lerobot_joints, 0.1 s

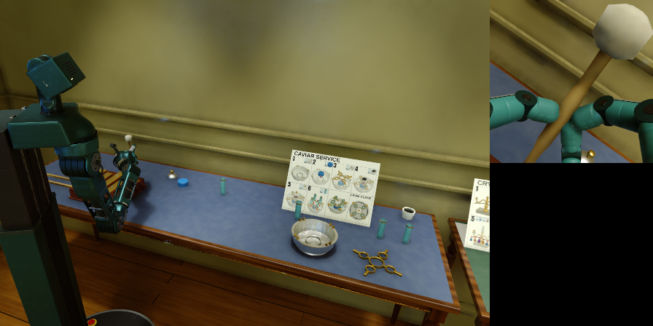R joints -73 13 108 60 -53 43, 163 579 219, 22 97 -4, 98 -22 0, 8, tips 0 -21 136, 8 5 134, -6 3 136. Torso joints 594. Base. Camera 408 -1104 956, 18 88 -44, 98 -19 3
{"j1.pos": -73.2, "j2.pos": 13.0, "j3.pos": 108.0, "j4.pos": 60.3, "j5.pos": -53.3, "j6.pos": 43.3, "grip.pos": 5, "thumb_x.pos": 0.0, "thumb_y.pos": -20.6, "thumb_z.pos": 136.2, "index_x.pos": 8.3, "index_y.pos": 4.8, "index_z.pos": 133.9, "middle_x.pos": -5.9, "middle_y.pos": 3.4, "middle_z.pos": 136.3, "t1.pos": 593.8, "forward.pos": 0.0, "left.pos": 0.0, "turn_left.pos": 0.0}

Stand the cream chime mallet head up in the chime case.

{"j1.pos": -71.1, "j2.pos": 11.8, "j3.pos": 108.4, "j4.pos": 62.4, "j5.pos": -54.2, "j6.pos": 40.6, "grip.pos": 0, "thumb_x.pos": 0.0, "thumb_y.pos": -10.2, "thumb_z.pos": 130.8, "index_x.pos": 3.8, "index_y.pos": -0.2, "index_z.pos": 129.9, "middle_x.pos": 3.0, "middle_y.pos": -6.6, "middle_z.pos": 125.3, "t1.pos": 593.8, "forward.pos": 0.0, "left.pos": 0.0, "turn_left.pos": 0.0}
